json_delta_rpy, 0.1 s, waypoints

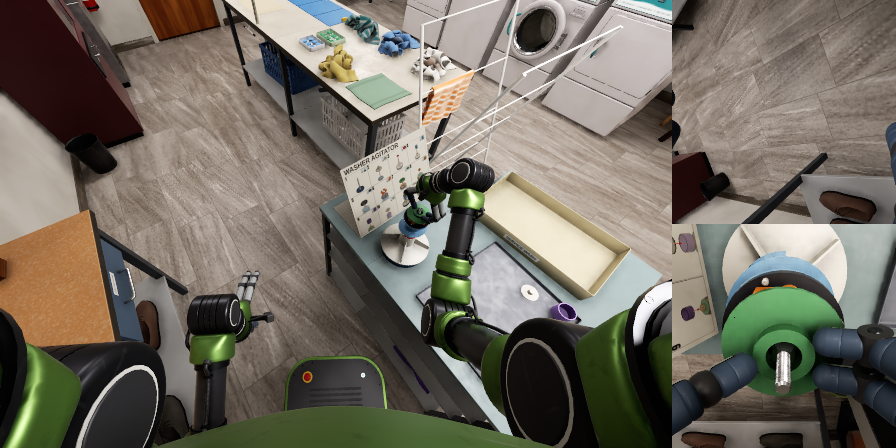R 564 -281 247, -1 3 -100, -79 -61 -1, 30, tips 0 -24 129, 12 24 131, -12 23 131. L 317 224 192, 64 -1 -77, -77 1 -64, 126, tips 0 75 145, 12 -74 147, -12 -74 147. Base. Camera 102 -2 915, 54 -2 -84, -3 -100 0

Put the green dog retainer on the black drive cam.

{"right": {"position": {"x": -0.2, "y": 0.2, "z": 0.9}, "grip": 0.28, "thumb": {"thumb_x": 0.0, "thumb_y": -3.3, "thumb_z": 0.8}, "index": {"index_x": 0.0, "index_y": 0.8, "index_z": -0.1}, "middle": {"middle_x": 0.0, "middle_y": 2.1, "middle_z": 0.0}}, "left": {"position": {"x": -0.2, "y": -0.9, "z": 0.5}, "rotation": {"roll": 0.1, "pitch": -0.2, "yaw": 0.0}}, "base": {"forward": 0.6, "left": 0.3, "turn_left": 0.0}}
